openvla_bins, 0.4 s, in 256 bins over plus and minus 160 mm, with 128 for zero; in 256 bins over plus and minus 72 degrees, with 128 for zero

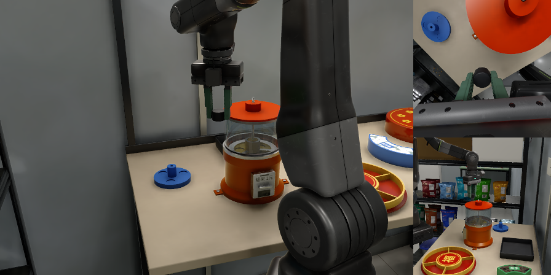R 28 -57 949, 3 92 38, 96 7 -26, 31. Camera 1364, -3 -92 -38

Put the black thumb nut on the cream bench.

95 194 118 129 147 136 1
